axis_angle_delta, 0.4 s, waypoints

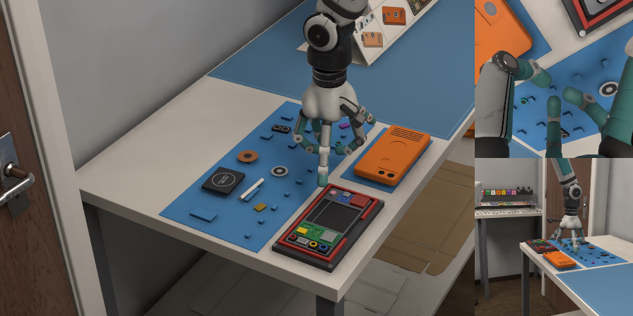R 552 106 39, -2 1 -100, 97 25 -1, 22, tips 0 -19 133, 112 -36 129, 11 15 133, -11 16 133, -113 -37 129. Base. Camera -211 1068 874, 60 -57 -57, -72 -69 -6

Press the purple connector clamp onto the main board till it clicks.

position: 2.5 -4.9 -0.3; rotation: -0.01 0.00 -1.00 46.5; gripper: 2.2; thumb: 0.0 0.1 0.0; index: 0.0 0.0 0.0; middle: 0.0 0.0 0.0; ring: 0.0 0.0 0.0; little: 0.1 0.0 0.0
